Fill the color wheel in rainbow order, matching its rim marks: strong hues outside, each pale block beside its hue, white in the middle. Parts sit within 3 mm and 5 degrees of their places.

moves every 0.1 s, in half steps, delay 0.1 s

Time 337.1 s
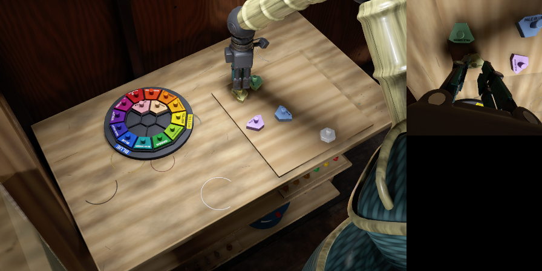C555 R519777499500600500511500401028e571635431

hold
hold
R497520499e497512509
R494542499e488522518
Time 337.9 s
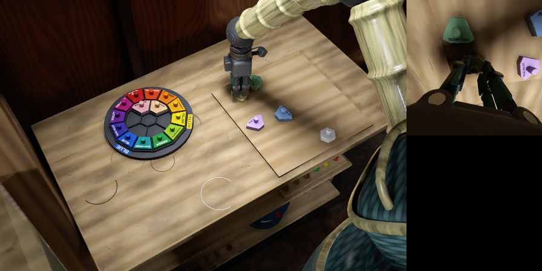C555 R518787498500600500511500401028e568640435

Re499504503
hold
R499498498
hold
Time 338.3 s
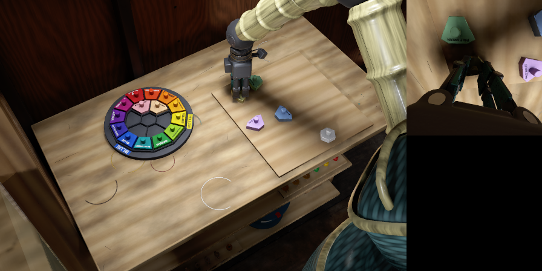C555 R518788498500600500511500401028e568641436

hold
hold
R500498500500502500472
hold
hold
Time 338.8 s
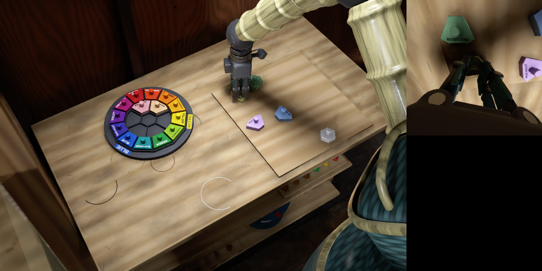C555 R518788498500600500510500401014e568641436

hold
R500478500
R500438500
R492426496502492499500e523462473
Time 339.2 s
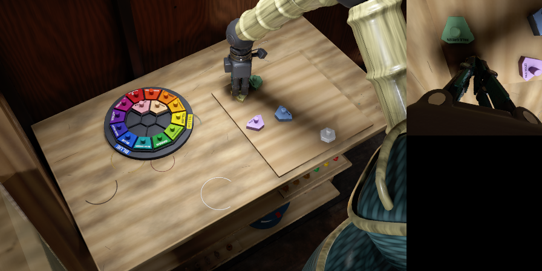C555 R518784499500600500510500401010e570638433

R478446488502478499500e517478486
R464472485500462500500e511494498
R455484482498448501500
R452486479498440501500
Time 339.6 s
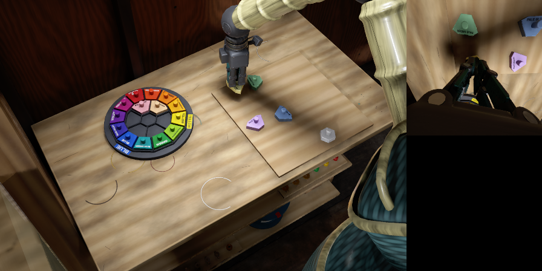C555 R512774496500600500531500405010e573635432

R450488478500440500500
R448492479500440500500
R450494478500440500500e507516522
R450494478498438501500
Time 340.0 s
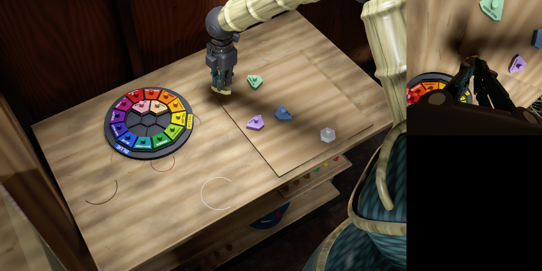C555 R501771491500600500571500429010e573637435

R450498478498438501500
R448498479500440500500
R450498478500440500500
R450500478499440503500e498524523
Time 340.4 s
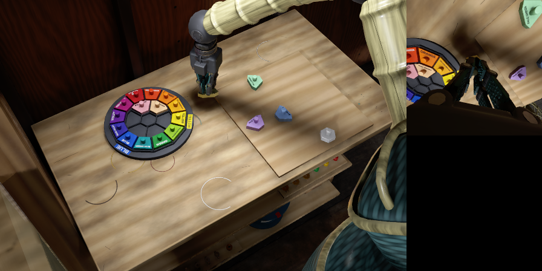C555 R490771487501600500595499469010e572642439

R450500478499440503500e498528526
R450502478500438500500e493528522
R450502478500438500500e486528519
R450502478500440500500e486530519
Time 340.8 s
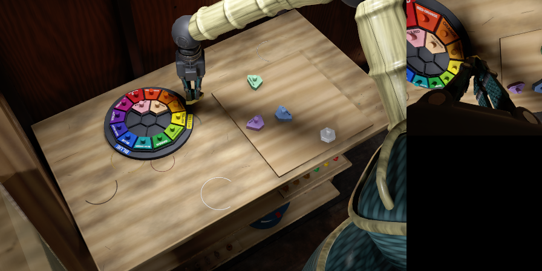C555 R479771482500600500599500516010e570648443

R450504478500440500500
R450506478500440500500
R450508478498440501500
R452510479499442503500
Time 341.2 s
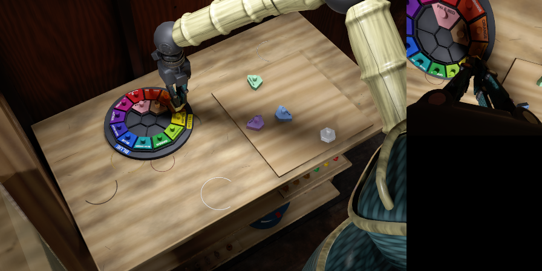C555 R468772477501600500581499558010e565655447

R458512480501448502500e481532515
R466508484501460502500
R476508489500472500500
R487506494500484500500
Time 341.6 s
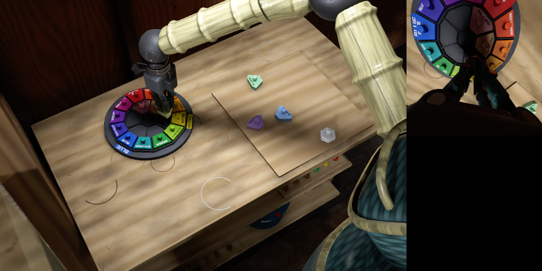C555 R459774474500600500556500583010e562661449

hold
hold
R500500500500500500500
R500500500
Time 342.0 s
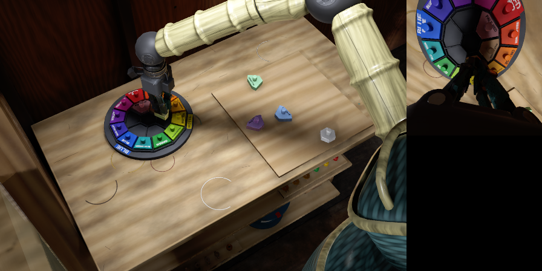C555 R458775473500600500552500586010e561661449

R500512500500502500500
R504532502500508500500
R504544502500510500500
R501540502
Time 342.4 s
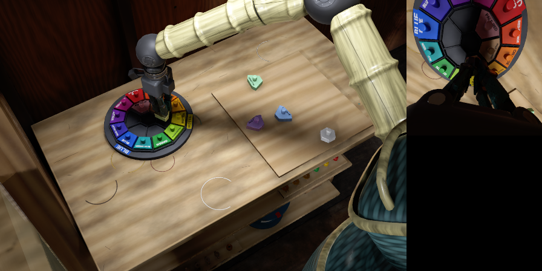C555 R459780473500600500555500584010e559663449

R500528500
R499520498
R500512500e502510506
hold
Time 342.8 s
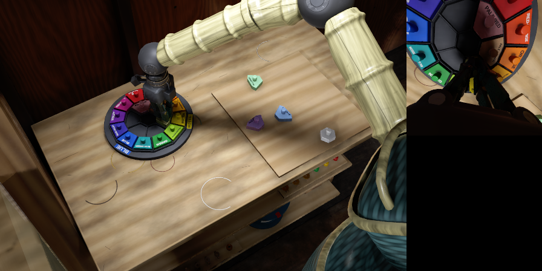C555 R458786474500600500556500583010e558666450

R502500499
hold
hold
R500500500500500500512
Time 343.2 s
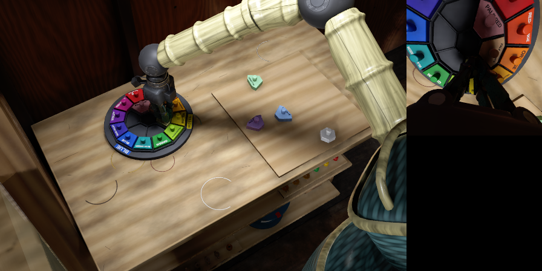C555 R459786473500600500556500583010e558666450

hold
hold
hold
R500482500
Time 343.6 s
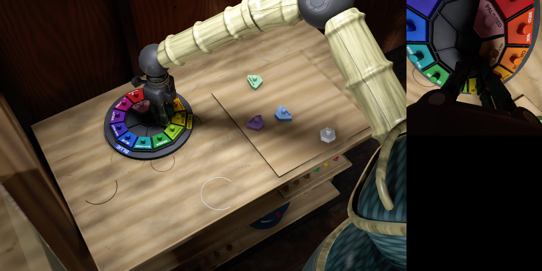C555 R459786474500600500556500583022e558666450

R500450500
R517438508500506500506
R550456525500516500500
R577478540500524500500e564474513
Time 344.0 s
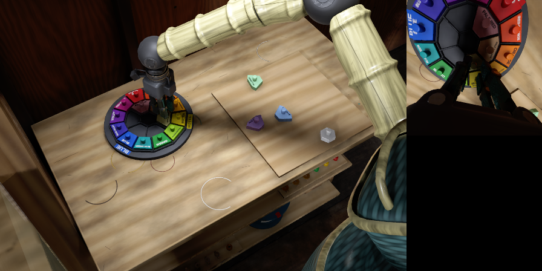C555 R461777475500600501559500581028e565659449

R589486547499526498500e573478516
R592490549499526498500
R592492549500524500500
R595496550500524500500e572482510
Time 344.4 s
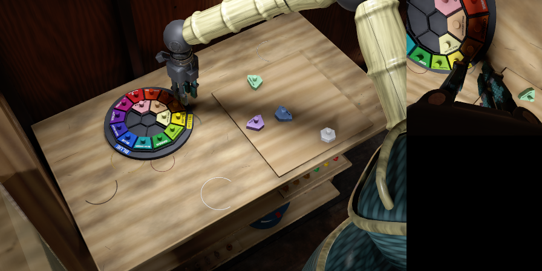C555 R481774485500600500573500568028e580654452

R595496550499526498500e572486510
R594498551499526498500e568488508
R592500549500526500500e565490505
R592500549502526499500e565492505
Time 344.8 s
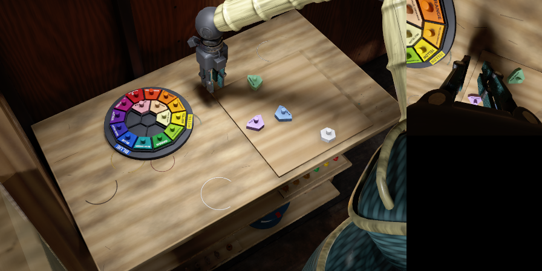C555 R502774497500600500585501553028e596651454

R594504548501526497500
R589508547499526498500
R581510542500524500500
R566510535502522499500e538502503
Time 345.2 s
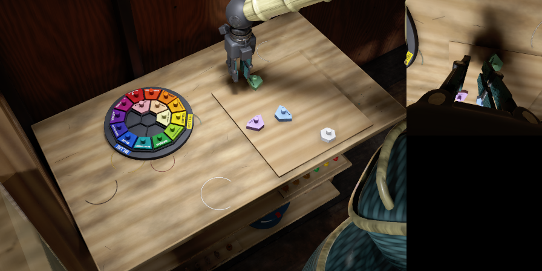C555 R522775507499600499594501535028e609651455

R547510524502518499500
R525508512501510497500
R509504503
hold
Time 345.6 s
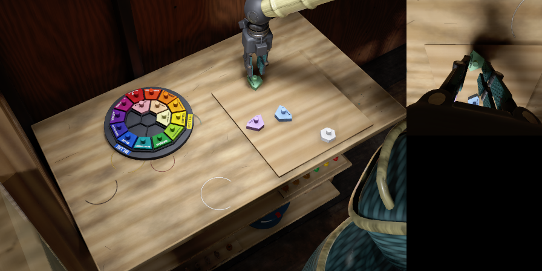C555 R531777512500600500597500524028e612651456

R499498498500500500500
hold
R500510500
R502532499
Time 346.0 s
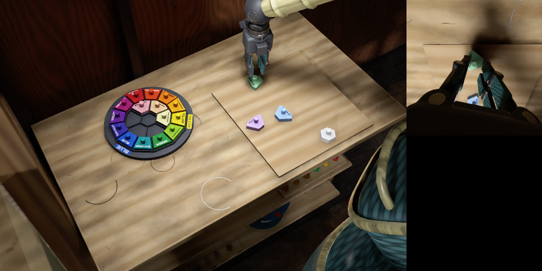C555 R531777512500600500597500524028e612652456

R502546499
R500542500
R499528498
R499516498
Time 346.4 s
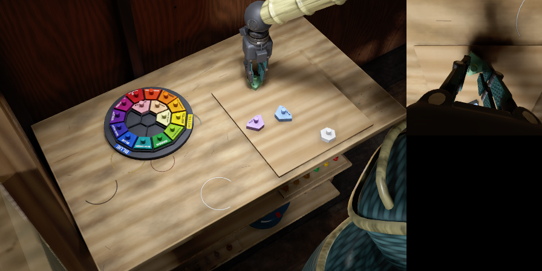C555 R531786512500600500597500524028e609655458

R499508498e503508505
hold
hold
hold
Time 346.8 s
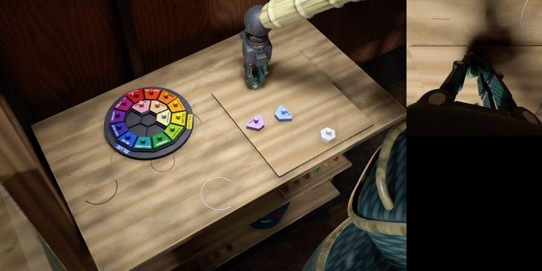C555 R531788512500600500597500524028e609656459

hold
R500500500
R500500500500500500472
hold
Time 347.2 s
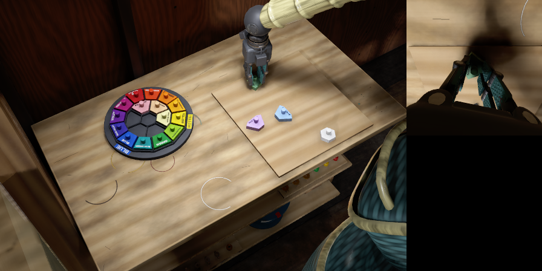C555 R531788512500600500597500524028e609656459

hold
hold
hold
hold
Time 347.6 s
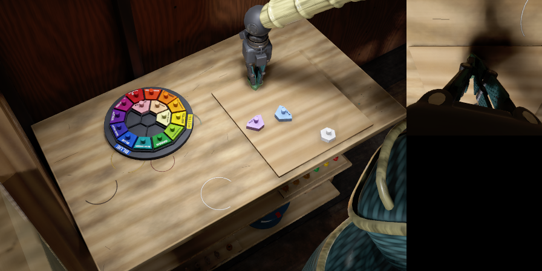C555 R531788512500600500597500524010e609656459

R500478500
R500438500
R482422488500494500500
R453440469500480500500e492478484
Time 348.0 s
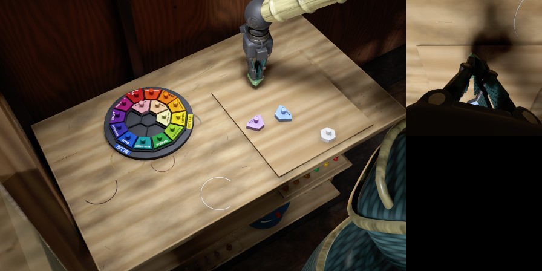C555 R530777511500600500597500526010e611651456

R428468456500466500500e474492493
R416482450500452500500e461502499
R410486444500446500500e456508503
R406488442500444500500e453512505
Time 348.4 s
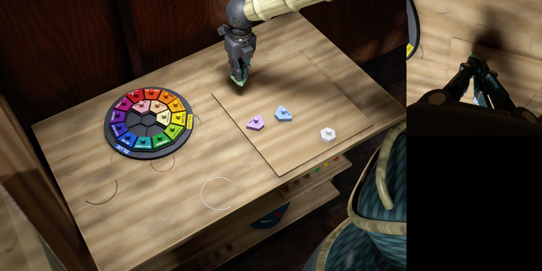C555 R513772500500600500583500556010e603651455

R408492444500444500500e450516504
R410496444498444501500e450518504
R410498444498444501500e445520503
R408498444499444503500e442520503
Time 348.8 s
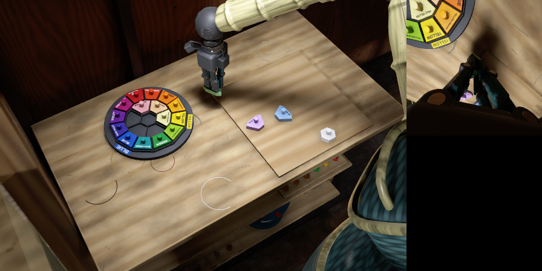C555 R493771488501600500551500586010e591654455

R406502442501444502500e439524502
R408502444500444500500
R410506444498444501500
R408508444499444503500
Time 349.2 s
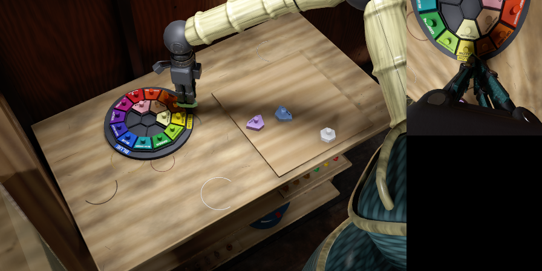C555 R472771476501600500511500599010e577660455

R414510446501448502500e435534495
R422510451500452500500e440536496
R436512461498462501500
R455512472499474503500
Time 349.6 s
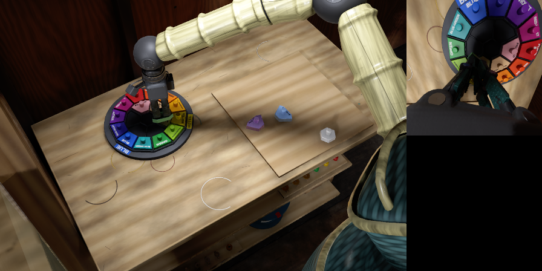C555 R455774465501600500475500597010e563667453

R475508483501486502500
R490504492
hold
hold
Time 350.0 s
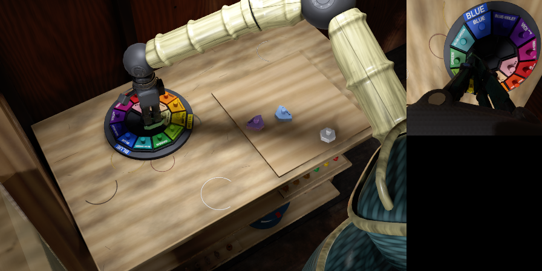C555 R451775463500600500469500595010e560668452

hold
R500522500500498500500
R500542500500496500500
R498546501e492526510
R498534501
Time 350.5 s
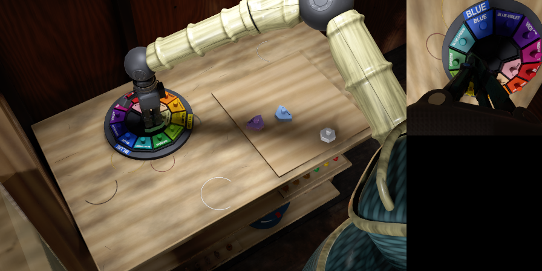C555 R451781463500600500467500594010e558672454

R500524500
R499514498
R500508500
hold
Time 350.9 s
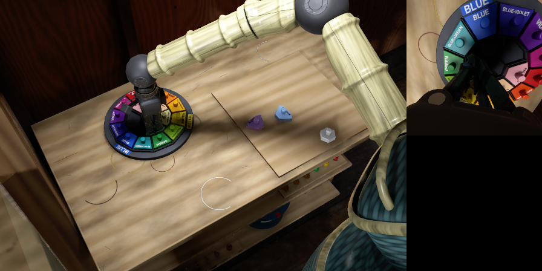C555 R451786463500600500467500594010e557674454

hold
R500500500500500500512
hold
hold
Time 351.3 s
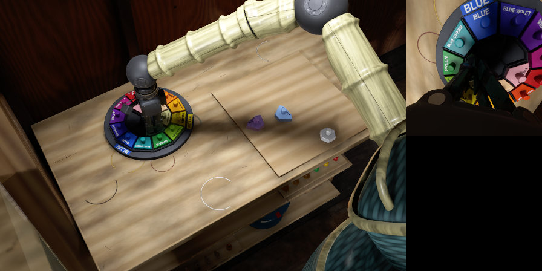C555 R451786463500600500467500594021e558674454

hold
R499482498
R499450498
R520440501500500500506
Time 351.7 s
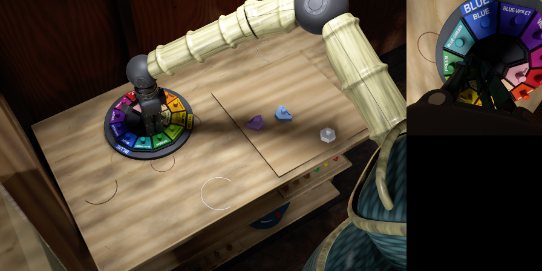C555 R451784463500600500467500594022e559671453

R555456507500498500500e558468512
R583478512500496500500e579474522
R596488515500496500500e588474521
R600490513500496500500e590476517
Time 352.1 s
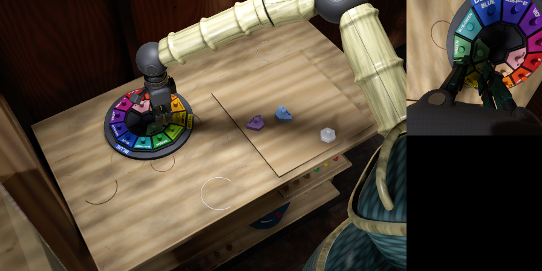C555 R464775465500600500465499594028e575664457

R601492512499496498500e592480516
R601494515499496498500e594484515
R602496516499494498500
R603498514
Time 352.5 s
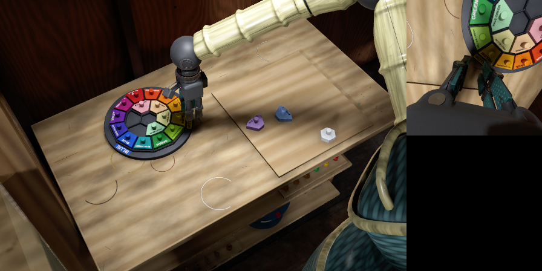C555 R487774468499600500462499593028e595660460

R603496514499496498500e595492506
R601498515499496498500e599498504
R601500515499496498500e598502503
R601500515501496497500e598506500
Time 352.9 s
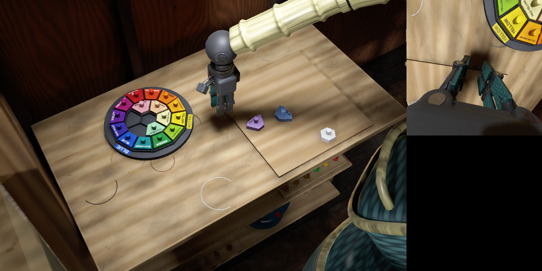C555 R509773471499600500459500591028e617659461

R601502515502496499500
R603504514500496500500
R601504515499496498500e602518490
R595506514501496497500e597524491
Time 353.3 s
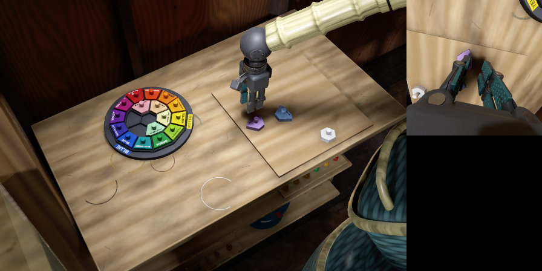C555 R531774474499600500456499590028e640662459

R588510514501496497500
R572510510499496498500
R550510507499496498500
R529508505
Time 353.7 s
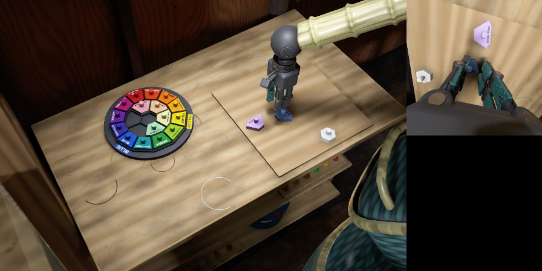C555 R549776477499600500453500588028e657667457

hold
hold
hold
hold
